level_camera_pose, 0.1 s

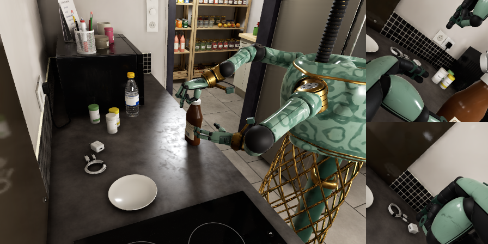R 18 373 773, -42 89 -17, -83 -46 -33, 0, tips 18 37 68, 15 40 104, 5 37 63. L 115 473 801, -47 7 88, 88 0 47, 76, tips 12 5 104, 18 -83 105, 4 -84 105. Camera 596, 3 49 87, 100 -6 0
R504593443458589483417454467000t500500500i500500500m500500500 L529618450453507588588500547076t500500500i500500500m500500500

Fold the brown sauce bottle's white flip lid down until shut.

R505593443 L528618452453507588588500547074t500498500i500501500m500501500
